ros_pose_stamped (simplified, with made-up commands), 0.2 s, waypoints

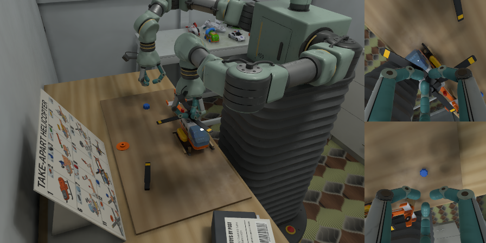R 468 -277 128, 0 0 -100, -75 -66 0, 22, tips 0 -19 133, 16 9 132, -16 10 132. L 414 36 146, -1 7 -100, 98 -18 -3, 14, tips 0 16 133, 11 -6 131, -15 -9 132. Base. Camera 734 745 686, -31 -75 -58, -93 37 2
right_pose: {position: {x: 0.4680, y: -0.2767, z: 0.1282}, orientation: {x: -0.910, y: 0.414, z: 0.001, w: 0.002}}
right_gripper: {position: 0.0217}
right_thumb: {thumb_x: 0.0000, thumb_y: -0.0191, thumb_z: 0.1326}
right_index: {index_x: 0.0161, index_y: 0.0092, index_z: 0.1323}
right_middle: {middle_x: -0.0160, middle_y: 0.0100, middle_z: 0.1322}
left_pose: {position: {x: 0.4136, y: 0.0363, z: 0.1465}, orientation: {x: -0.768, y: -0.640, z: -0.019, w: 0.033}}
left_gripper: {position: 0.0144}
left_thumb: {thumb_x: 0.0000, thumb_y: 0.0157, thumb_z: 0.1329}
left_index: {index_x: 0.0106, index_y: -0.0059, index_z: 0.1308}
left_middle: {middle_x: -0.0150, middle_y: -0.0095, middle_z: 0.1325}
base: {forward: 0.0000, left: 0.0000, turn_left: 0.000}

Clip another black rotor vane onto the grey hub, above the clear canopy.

right_pose: {position: {x: 0.4705, y: -0.2810, z: 0.1241}, orientation: {x: -0.912, y: 0.411, z: -0.001, w: 0.002}}
right_gripper: {position: 0.0218}
right_thumb: {thumb_x: 0.0000, thumb_y: -0.0197, thumb_z: 0.1323}
right_index: {index_x: 0.0164, index_y: 0.0093, index_z: 0.1324}
right_middle: {middle_x: -0.0157, middle_y: 0.0099, middle_z: 0.1324}
left_pose: {position: {x: 0.3895, y: 0.0200, z: 0.1463}, orientation: {x: -0.849, y: -0.526, z: -0.023, w: 0.030}}
left_gripper: {position: 0.0005}
left_thumb: {thumb_x: 0.0000, thumb_y: 0.0124, thumb_z: 0.1310}
left_index: {index_x: 0.0105, index_y: -0.0058, index_z: 0.1309}
left_middle: {middle_x: -0.0121, middle_y: -0.0050, middle_z: 0.1297}
base: {forward: 0.0001, left: 0.0001, turn_left: 0.000}
